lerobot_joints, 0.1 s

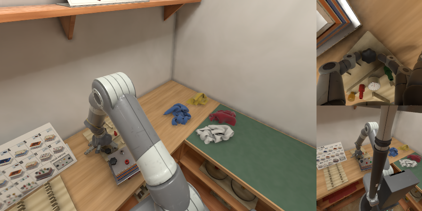R joints -5 43 9 104 -20 39 -45, 594 117 906, 1 1 -100, 58 82 2, 44, tips 0 -35 176, 30 125 157, 0 32 178, -30 124 157. Torso joints 842. Base. Head -35 41. Camera 10 109 1719, 62 -43 -66, -57 -82 0
{"j1.pos": -5.2, "j2.pos": 42.6, "j3.pos": 8.7, "j4.pos": 103.8, "j5.pos": -19.8, "j6.pos": 38.7, "j7.pos": -45.1, "grip.pos": 29, "thumb_x.pos": 0.0, "thumb_y.pos": -34.8, "thumb_z.pos": 175.7, "index_x.pos": 30.3, "index_y.pos": 124.6, "index_z.pos": 157.1, "middle_x.pos": 0.0, "middle_y.pos": 32.5, "middle_z.pos": 178.2, "ring_x.pos": -30.3, "ring_y.pos": 124.3, "ring_z.pos": 157.3, "t1.pos": 841.6, "forward.pos": 0.0, "left.pos": 0.0, "turn_left.pos": 0.0, "pan.pos": -34.6, "tilt.pos": 41.3}

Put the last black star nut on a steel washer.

{"j1.pos": -5.2, "j2.pos": 42.6, "j3.pos": 8.7, "j4.pos": 103.8, "j5.pos": -19.8, "j6.pos": 38.7, "j7.pos": -45.1, "grip.pos": 21, "thumb_x.pos": 0.0, "thumb_y.pos": -26.8, "thumb_z.pos": 175.7, "index_x.pos": 30.3, "index_y.pos": 124.6, "index_z.pos": 157.2, "middle_x.pos": 0.0, "middle_y.pos": 23.5, "middle_z.pos": 178.2, "ring_x.pos": -30.3, "ring_y.pos": 124.5, "ring_z.pos": 157.1, "t1.pos": 841.6, "forward.pos": 0.0, "left.pos": 0.0, "turn_left.pos": 0.0, "pan.pos": -34.6, "tilt.pos": 41.3}
